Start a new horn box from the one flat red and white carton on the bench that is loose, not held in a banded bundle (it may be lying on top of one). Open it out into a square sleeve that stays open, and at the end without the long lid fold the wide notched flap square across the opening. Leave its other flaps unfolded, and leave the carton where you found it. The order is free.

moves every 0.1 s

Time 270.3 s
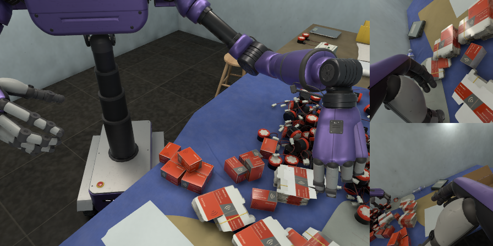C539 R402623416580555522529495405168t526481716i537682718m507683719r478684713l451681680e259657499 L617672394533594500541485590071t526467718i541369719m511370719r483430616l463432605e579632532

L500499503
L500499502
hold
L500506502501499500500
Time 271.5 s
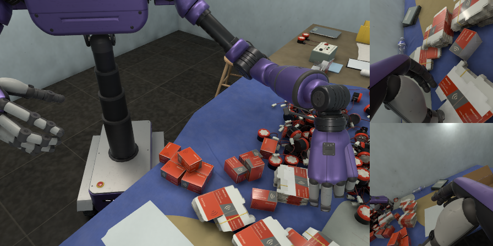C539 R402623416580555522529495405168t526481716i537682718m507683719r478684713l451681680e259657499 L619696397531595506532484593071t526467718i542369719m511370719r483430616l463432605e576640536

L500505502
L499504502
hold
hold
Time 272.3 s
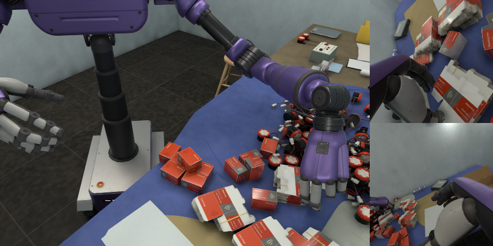C539 R402623416580555522529495404168t526481716i537682718m507683719r478684713l451681680e259657499 L616698399533594498551484584073t526468717i541368720m511370719r483430616l463432605e577640538

L498504506497510504500
L501503505496504506500i500503500
L502502505495502506500t501496500i500503500m500502500r500500499l501500499
L502502505495501506500t501493499i500504499m500503499r500499496l501499496
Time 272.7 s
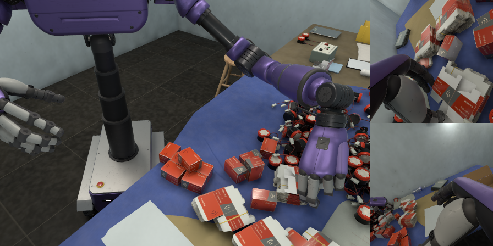C539 R402623416580555522529495405168t526481716i537682718m507683719r478684713l451681680e259657499 L616697399528596491557491581073t525468717i541366720m511371719r483430615l463432604e578640541

L503502505495500507500t501491499i500505499m500504499r500500495l501499495
L503502505496500508500r500500495l501499495
L503502506496501508500r500500495l501499496
L503502506496501507500t502496500r500499495l501499496
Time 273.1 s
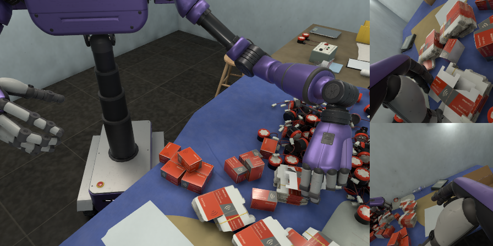C539 R402623416580555522529495405168t526481716i537682718m507683719r478684713l451681680e259657499 L617695401519597486558501581064t524462717i541371719m511374719r483429608l463430598e578641543

L503502506496500507500t502499500m500498500r500499495l500499496
L503502507497500507500m500501500r499499496l500499496
L503502509497500507500t503502501m500498500r499498498l500500499
L502501510496500506500t503504501m500498500r499499501l501501502
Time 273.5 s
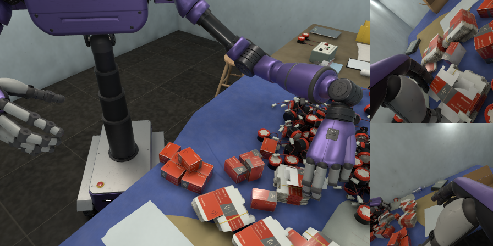C539 R402623416580555522529495405168t526481716i537682718m507683719r478684713l451681680e259657499 L617694403510598481559510580061t524459716i541371719m511373719r483428604l462429594e579641545

L503501511495500506500t503505501i500499500r500500504l501501504
L503501512495499506500r500501505l501501504
L504501513495500506500t502506501l501501503
L504502513495500506500r500500503l501501503
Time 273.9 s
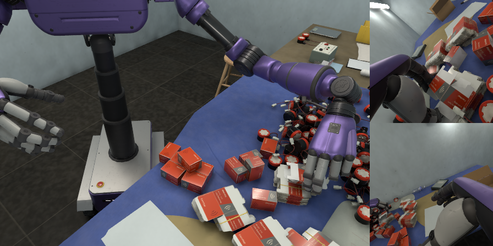C539 R402623416580555522529495405168t526481716i537682718m507683719r478684713l451681680e259657499 L619693406503596472558521579064t525460716i542370719m511371719r483429609l463431599e579644550

L503502513496500505500r500500503
L503502512497500505500l500500502
L503502511498500504500
L502503510499500503500m500499500r500500501
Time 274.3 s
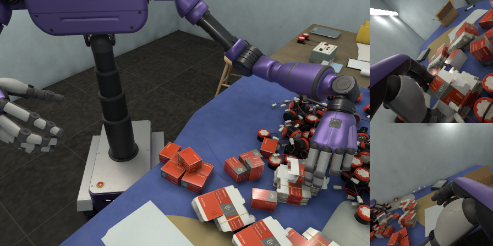C539 R402623416580555522529495405168t526481716i537682718m507683719r478684713l451681680e259657499 L620692410498594467556529577063t524460716i542370719m511371719r483429612l462431601e578646554

L501501508l501500501
L500500505
L500500503r500500501
L500500502
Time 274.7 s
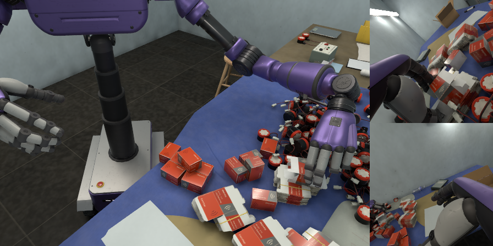C539 R402623416580555522529495405168t526481716i537682718m507683719r478684713l451681680e259657499 L620692411497594467556529577066t525462717i542370719m511370719r483429613l463431602e578647555

hold
hold
hold
L500499501500496500500
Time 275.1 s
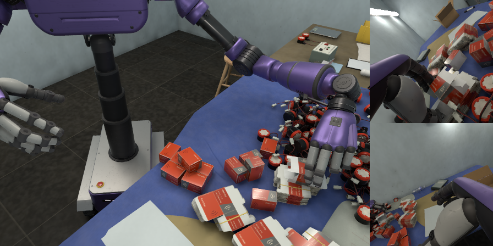C539 R402623416580555522529495404168t526481716i537682718m507683719r478684713l451681680e259657499 L620692412497595467556529578067t525463717i542370719m511370719r483429613l463431602e578646555

L501498499500491500500
L499493494501493498500t501503501m500500501r500501502l500501502
L498487490503497495500t501503501
L501478492507496496500
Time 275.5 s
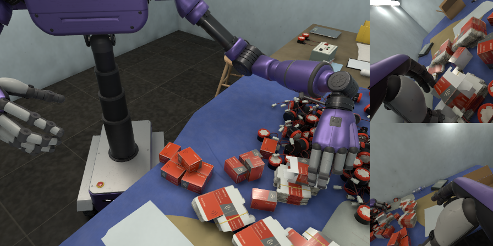C539 R402623416580555522529495404168t526481716i537682718m507683719r478684713l451681680e259657499 L620689408504596472549522584071t526467718i542370719m511370720r483430615l462432604e578647556

L503475498508494498500
L503482501504496499500t500499500
L501493503
hold
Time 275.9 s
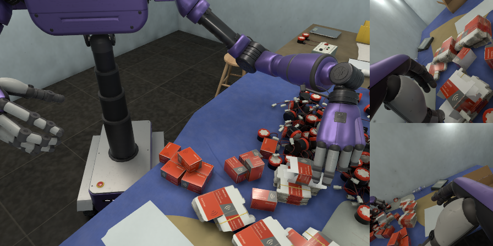C539 R402623416580555522529495404168t526481716i537682718m507683719r478684713l451681680e259657499 L622683409507598479545516588070t526467718i542370719m511370720r483430615l462432604e582642554

hold
L499499501
hold
L499500501
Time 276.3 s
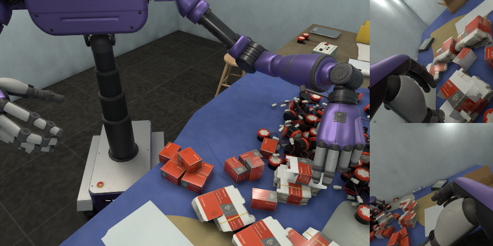C539 R402623416580555522529495404168t526481716i537682718m507683719r478684713l451681680e259657499 L622683408506597478545517588070t526467718i542370719m511370720r483430615l462432604e581642554

L499500501
L499499501
hold
hold
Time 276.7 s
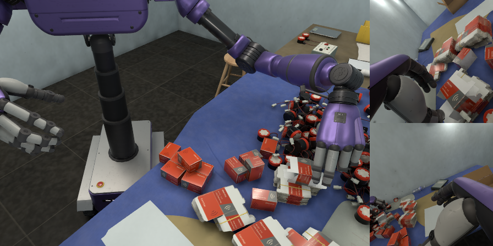C539 R402623416580555522529495404168t526481716i537682718m507683719r478684713l451681680e259657499 L621683408506597478545517588070t526467718i542370719m511370720r483430615l462432604e581642554

hold
L499487502508488500500t500491500i500507501m500509500e491501474
L498477502515476501500t500488500i500511501m500512500e491498469
L495476503513469502500t500495499i500506500m500501499e494498478
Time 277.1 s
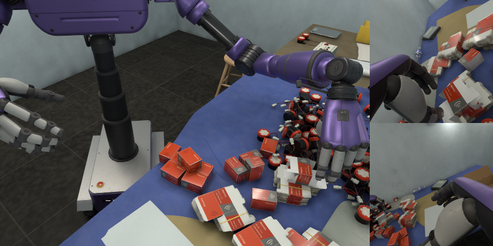C539 R402623416580555522529495404168t526481716i537682718m507683719r478684713l451681680e259657499 L621678410507600493523505597052t526457718i542378720m511379720r483430615l462432604e579643550

L494485507508467502500t500491498i500504499m500504498r500500499l501499499e492504489
L493493510503466503500t500501500i500502500m500501500r500500501l501500500e486514495
L492497509500465503500t501489498i499508499m500509499r500499498l501499498e482519494
L489500508500465503500t502480495i499512497m499511497r500500495l501500496e478520488
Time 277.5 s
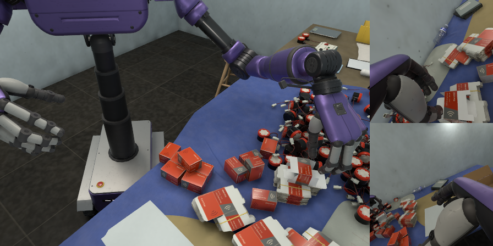C539 R402623416580555522529495405168t526481716i537682718m507683719r478684713l451681680e259657499 L618675414503600499468502595041t527451716i541384719m511383718r483429614l463431603e575649552

L488501507501464503500t500500501i500501500m500501501r500500501l500500501
L488501506502464503500t500500501i500500501m500501500r499500500l500500501
L488502505503464501500t498513503i501494502m500495502r499500503l500500503
L488503504503466499500
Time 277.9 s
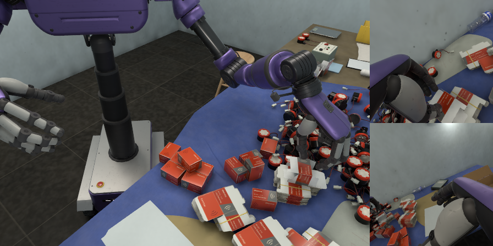C539 R402623416580555522529495405168t526481716i537682718m507683719r478684713l451681680e259657499 L614676417498600497421500562040t526451717i541384719m511384718r482430614l463431604e563659548

L488505503503468498500m500497501r500500502
L486504503505473501500i500499500
L483501502507479507500
L483500502506488508500
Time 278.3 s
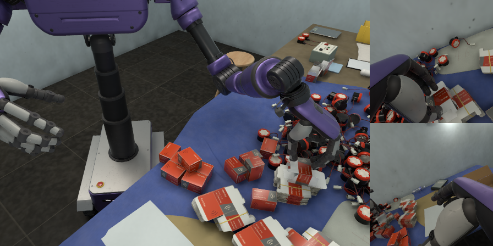C539 R402623416580555522529495404168t526481716i537682718m507683719r478684713l451681680e259657499 L607677418493600499404494527046t526454717i542383719m511382719r482430616l463432604e553661535

L484502503505496505500
L488505504
L493506503
hold
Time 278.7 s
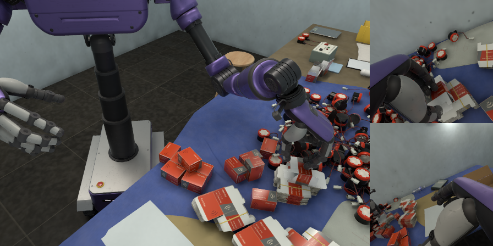C539 R402623416580555522529495404168t526481716i537682718m507683719r478684713l451681680e259657499 L603680419491600503404491525046t526454717i542383719m511382719r482430616l463432604e551661532

L500501501
hold
hold
Li500499500
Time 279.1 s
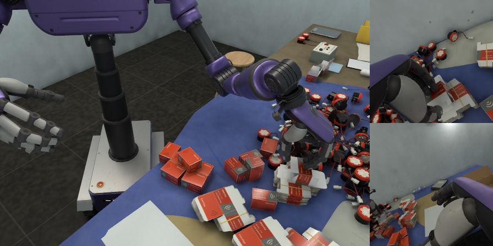C539 R402623416580555522529495404168t526481716i537682718m507683719r478684713l451681680e259657499 L603680419491600503404491525045t526454717i541383719m511382719r482430616l463432604e551661532

hold
L500498501
L499494501
L505493500
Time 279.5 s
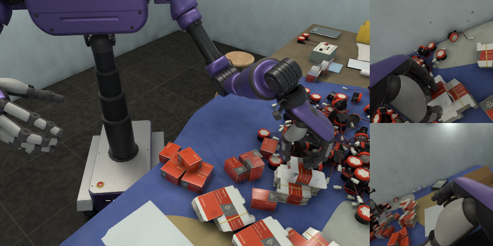C539 R402623416580555522529495404168t526481716i537682718m507683719r478684713l451681680e259657499 L603679419491600503404490525046t526454717i541382719m511382719r482430616l463432604e551661532

L513493498
L516497497499501497500
L513502498497500492500
L507503500497500491500
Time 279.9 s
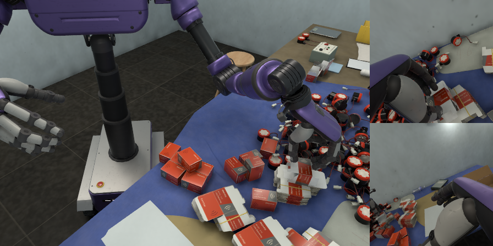C539 R402623416580555522529495405168t526481716i537682718m507683719r478684713l451681680e259657499 L609679417497600502403497526046t526454717i542382719m511382719r482430616l463432604e553659532

L502501501498500494500
hold
hold
hold
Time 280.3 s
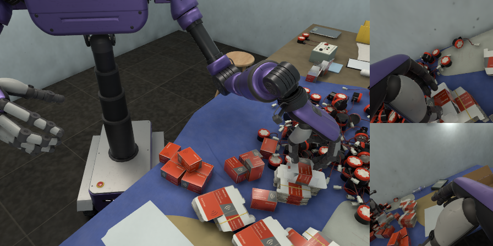C539 R402623416580555522529495405168t526481716i537682718m507683719r478684713l451681680e259657499 L610679417501600500403501526046t526454717i541382719m511382719r482430616l463432604e553661535

hold
L500500502
L500502502
L499505501499499499500
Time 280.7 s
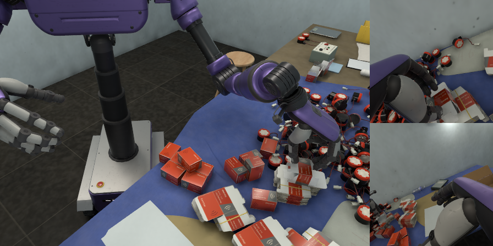C539 R402623416580555522529495404168t526481716i537682718m507683719r478684713l451681680e259657499 L610679417501600500403501526046t526454717i541382719m511382719r482430616l463432604e552661535

L498507501499499497500
L498508502499500496500
L498507502499500495500
L497506502498500494500
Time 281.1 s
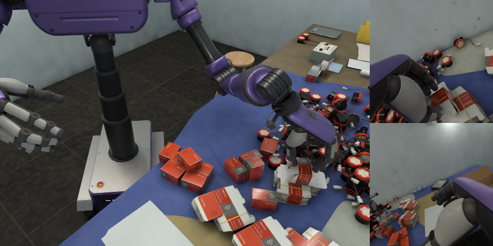C539 R402623416580555522529495405168t526481716i537682718m507683719r478684713l451681680e259657499 L610683418508600498403508525046t526454717i542382719m511382719r482430616l463432604e551664538

L497505501498500493500
L496505502498500490500
L496505502497500488500e497506509
L495505502497500487500
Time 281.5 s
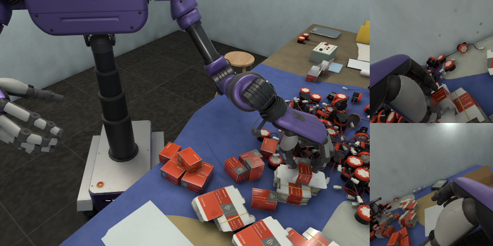C539 R402623416580555522529495405168t526481716i537682718m507683719r478684713l451681680e259657499 L609685418524597494406524524046t526454717i541382719m511382719r482430616l463432604e550667545

L496505502497500488500
L497505502498500490500
L498504502498501492500
hold
